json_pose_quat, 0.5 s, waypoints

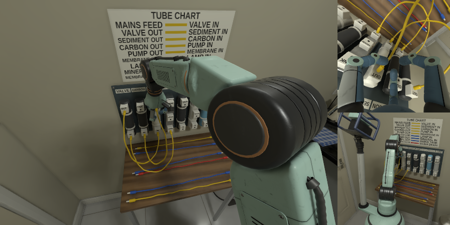R 561 190 1171, 26 1 -97, -17 99 -3, 27, tips 0 -21 133, 19 11 133, -18 11 133. Base. Head -8 36. Camera 59 198 1547, 80 -11 -59, -14 -99 0
{"arm": {"position": [0.561, 0.190, 1.171], "rotation": [0.131, -0.085, 0.988, -0.005], "gripper": 0.027, "thumb": [0.000, -0.021, 0.133], "index": [0.019, 0.011, 0.133], "middle": [-0.018, 0.011, 0.133]}, "base": [0.000, 0.000, 0.000], "head": [-0.142, 0.628]}

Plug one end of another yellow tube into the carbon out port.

{"arm": {"position": [0.437, 0.221, 1.139], "rotation": [0.088, -0.135, 0.987, 0.023]}, "head": [-0.140, 0.629]}
